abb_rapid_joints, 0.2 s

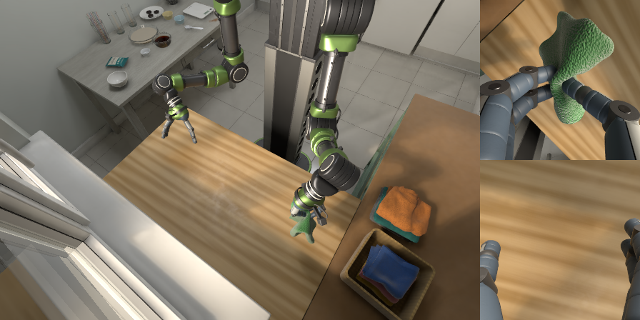R joints 27 -9 117 53 -112 51, 449 -254 953, 50 17 -85, 33 -94 0, 126, tips 0 -75 146, 12 74 147, -12 74 147. L joints 27 13 115 33 -108 127, 498 383 1046, -3 10 -99, 75 -66 -9, 4, tips 0 10 143, 12 -11 145, -12 -12 145. Torso joints 707. Base. Camera 820 407 1833, -40 -35 -85, -57 82 -7
T_ROB_R: MoveAbsJ [26.5,-9.5,117.5,52.6,-111.9,51.4], vmax, fine, tool0;
T_ROB_R: g_MoveTo 126.1;
T_ROB_R: Set_thumb [0.0,-74.9,145.8];
T_ROB_R: Set_index [11.5,73.8,146.7];
T_ROB_R: Set_middle [-11.5,73.8,146.8];
T_ROB_L: MoveAbsJ [26.7,13.0,115.4,32.9,-107.8,126.9], vmax, fine, tool0;
T_ROB_L: g_MoveTo 4.1;
T_ROB_L: Set_thumb [0.0,9.6,143.0];
T_ROB_L: Set_index [11.5,-11.4,145.1];
T_ROB_L: Set_middle [-11.5,-11.8,145.2];
Set_torso [707.1];
Set_base [0.0,0.0,0.0];

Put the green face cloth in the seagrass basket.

T_ROB_R: Set_thumb [0.0,-74.8,145.9];
T_ROB_R: Set_index [11.5,72.9,146.8];
T_ROB_R: Set_middle [-11.5,72.9,147.0];
T_ROB_L: MoveAbsJ [31.5,14.6,114.0,32.0,-108.5,126.9], vmax, fine, tool0;
T_ROB_L: g_MoveTo 0.0;
T_ROB_L: Set_thumb [0.0,-6.8,134.9];
T_ROB_L: Set_index [11.5,1.6,139.8];
T_ROB_L: Set_middle [-11.5,1.4,139.8];
